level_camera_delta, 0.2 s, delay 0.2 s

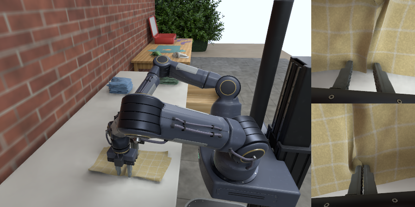R -115 641 743, -2 100 -5, -96 0 28, 2. L -149 643 620, -1 100 0, 97 1 -24, 37. Base. Camera 1457, -1 46 89, 100 3 0

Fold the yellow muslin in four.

R500500500500500500503 L501504500500500499494 B500500500
